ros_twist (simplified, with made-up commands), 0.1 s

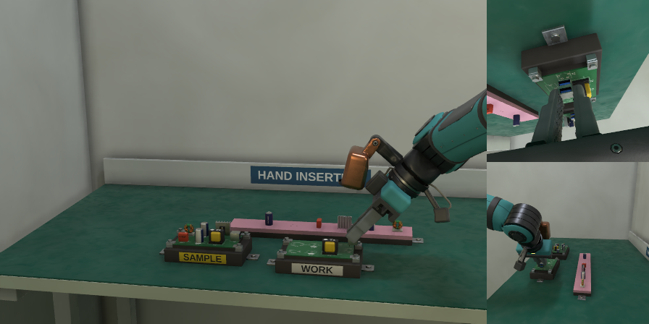R 289 271 67, -16 64 -75, -97 -24 0, 14. Camera -851 -83 491, 87 44 -24, 44 -90 -2

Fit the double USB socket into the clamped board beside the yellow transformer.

twist: {linear: {x: -0.002, y: 0.029, z: -0.016}, angular: {x: 0.00, y: 0.00, z: 0.00}}
gripper: {position: 0.000}
